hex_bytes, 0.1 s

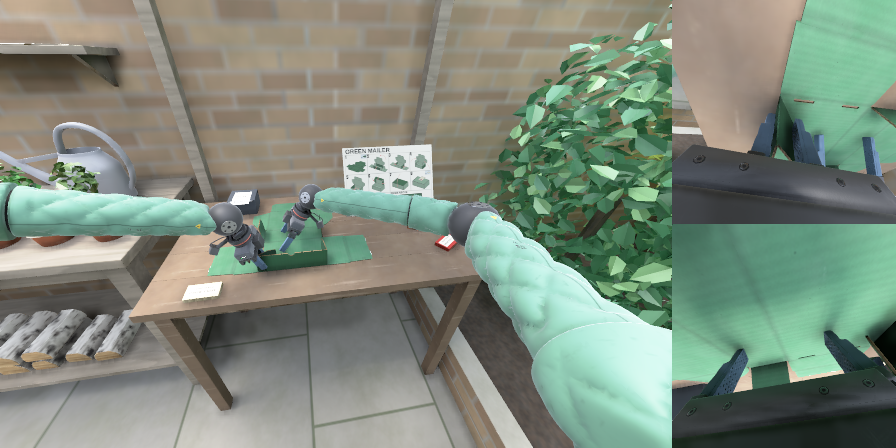R -200 563 713, -55 83 -8, 15 0 -99, 107. L -237 541 563, 27 94 21, -15 -17 97, 25. Base. Head -9 34. Camera 1381, 0 57 82, 100 0 0

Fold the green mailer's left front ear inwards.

8008008008008008000747C47DB7F2800800800FFF800800800800800
